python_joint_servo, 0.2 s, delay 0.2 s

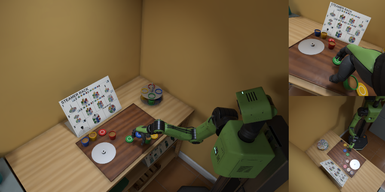R joints 6 19 118 -88 55, 506 -272 109, 20 19 -96, 70 -71 0, 64, tips 15 7 124, 24 86 125, 6 86 125, -10 40 66. Torso joints 719. Base. Camera 506 516 1259, -2 -73 -69, -100 -1 4
arm.servo_j([0.099, 0.327, 2.060, -1.535, 0.954])
arm.gripper.move(0.064)
arm.move_thumb(0.015, 0.007, 0.124)
arm.move_index(0.024, 0.086, 0.125)
arm.move_middle(0.006, 0.086, 0.125)
arm.move_ring(-0.010, 0.040, 0.066)
torso.move(0.719)
base.move(0.000, 0.000, 0.000)

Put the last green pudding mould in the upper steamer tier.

arm.servo_j([-0.119, 0.522, 2.166, -1.504, 1.376])
arm.gripper.move(0.065)
arm.move_middle(0.006, 0.087, 0.125)
